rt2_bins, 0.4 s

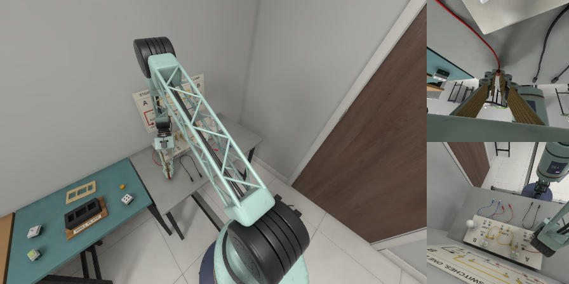R 631 34 841, -62 36 -70, -49 -87 -2, 11. Base. Camera 43 156 1631, 55 -47 -69, -65 -76 0

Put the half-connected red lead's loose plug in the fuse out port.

0 148 116 163 101 66 150 246 128 128 128
